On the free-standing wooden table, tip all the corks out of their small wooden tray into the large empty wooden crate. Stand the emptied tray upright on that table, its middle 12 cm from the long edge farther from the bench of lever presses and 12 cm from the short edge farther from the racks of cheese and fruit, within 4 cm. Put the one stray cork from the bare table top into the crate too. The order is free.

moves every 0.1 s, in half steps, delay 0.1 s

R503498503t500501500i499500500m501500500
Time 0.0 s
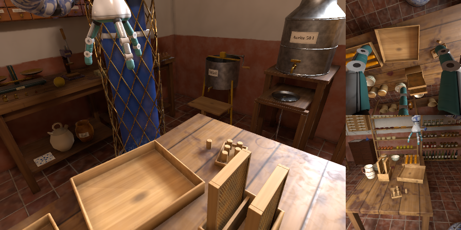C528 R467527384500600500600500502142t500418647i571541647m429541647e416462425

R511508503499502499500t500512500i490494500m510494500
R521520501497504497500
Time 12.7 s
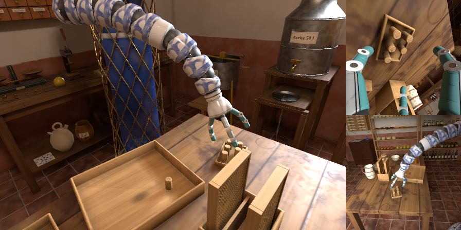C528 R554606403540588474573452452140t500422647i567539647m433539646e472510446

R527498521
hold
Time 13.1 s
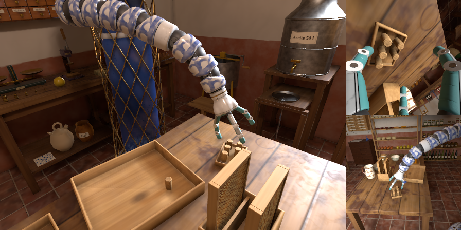C528 R559606406542587474574450455140t500422647i567539647m433539646e476513449

R508510500
R517522497501498499500
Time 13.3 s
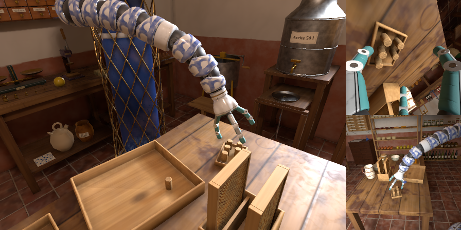C528 R559606406542587474574450455140t500422647i567539647m433539646e476513449

R527536495
R531544494500498497500
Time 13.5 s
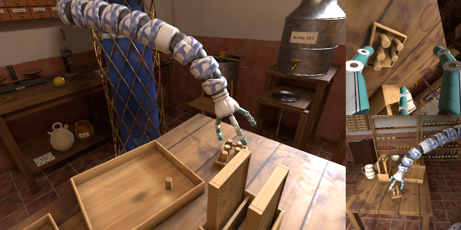C528 R561608406543587475574450455140t500422647i567539647m433539646e476516449

R525544494
R518538495
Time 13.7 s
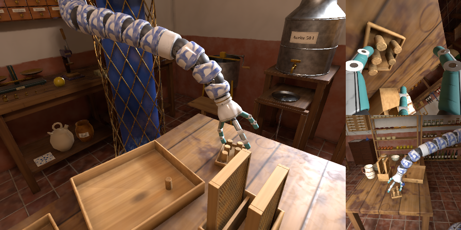C528 R563611405543587475574450455140t500422647i567539647m433539646e478523450

R513528495
R507526498
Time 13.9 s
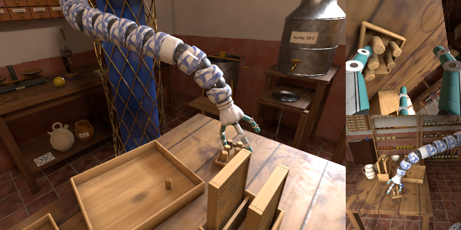C528 R565615404544587475574450455140t500422647i567539647m433539646e480528451

R504516498
R501506501
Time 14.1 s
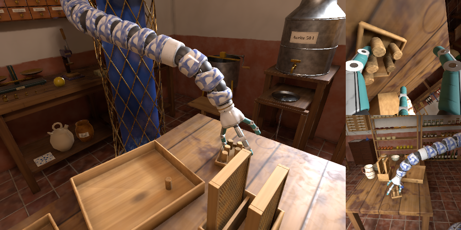C528 R566618404544587475574450456140t500422647i567539647m433539646e481531452

R490500510499500501500
R476500519502500504500
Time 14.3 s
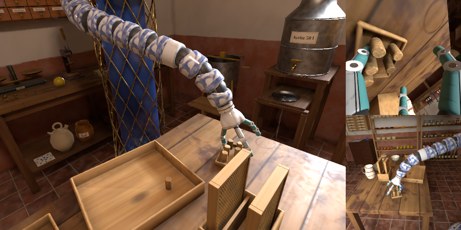C528 R566618404544586475574450456140t500422647i567539647m433539646e482531452

R464500526503500506500
R455500532503500506500e460488495
